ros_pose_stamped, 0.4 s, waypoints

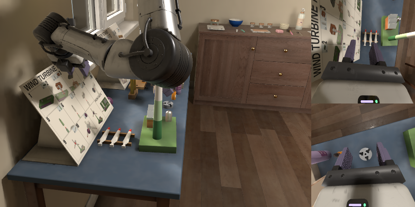R -18 -194 88, -64 6 -76, 8 100 0, 66. L 239 192 294, -6 -64 -77, -100 9 1, 38. Base. Camera -99 995 581, 11 -90 -43, -99 -13 3
right_pose: {position: {x: -0.0178, y: -0.1940, z: 0.0877}, orientation: {x: -0.039, y: -0.938, z: -0.016, w: 0.343}}
right_gripper: {position: 0.0656}
left_pose: {position: {x: 0.2394, y: 0.1922, z: 0.2936}, orientation: {x: 0.635, y: -0.693, z: 0.228, w: 0.253}}
left_gripper: {position: 0.0381}
base: {forward: 0.0000, left: 0.0000, turn_left: 0.000}

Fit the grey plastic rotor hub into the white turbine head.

right_pose: {position: {x: -0.0173, y: -0.1950, z: 0.0220}, orientation: {x: -0.044, y: -0.939, z: -0.015, w: 0.341}}
left_pose: {position: {x: 0.2395, y: 0.1921, z: 0.2937}, orientation: {x: 0.635, y: -0.693, z: 0.228, w: 0.253}}
